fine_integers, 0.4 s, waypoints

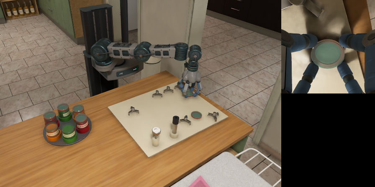R 591 217 30, 0 0 -100, 93 37 0, 56, tips 0 -37 157, 38 0 157, 0 38 158, -39 0 157. Base. Camera 1382 -676 847, -67 46 -58, 56 83 0
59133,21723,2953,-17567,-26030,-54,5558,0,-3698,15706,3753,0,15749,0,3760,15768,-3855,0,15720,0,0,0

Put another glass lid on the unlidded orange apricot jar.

59133,21723,2753,-17574,-26031,-68,3744,0,-2493,15336,1841,0,15096,0,1707,15074,-1961,0,15106,8,-3,-1
